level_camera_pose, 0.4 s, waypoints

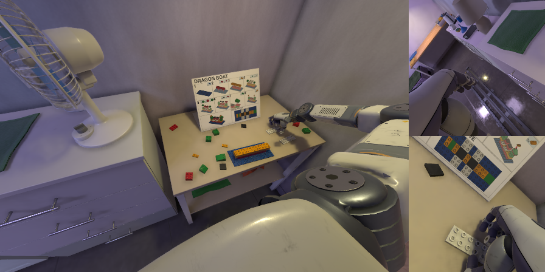R 424 585 584, 0 100 0, -39 0 92, 27, tips 17 18 106, 16 76 107, 6 44 75, -10 40 66, -22 39 60. L -344 79 41, -1 100 -6, 100 2 4, 96, tips 15 12 123, 21 -106 124, 4 -106 125, -13 -107 122, -28 -104 102. Base. Head -29 48. Camera 601, 0 74 67, 100 0 0
R606646396500600500461500592027t500500500i500500500m500500500r500500500l500500500 L414520260499600494600502504096t500500500i500500500m500500500r500500500l500500500 B500500500 E500500

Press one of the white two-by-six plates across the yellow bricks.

R606651396500600500461500592018t500505500i500491500r500500499l500499499
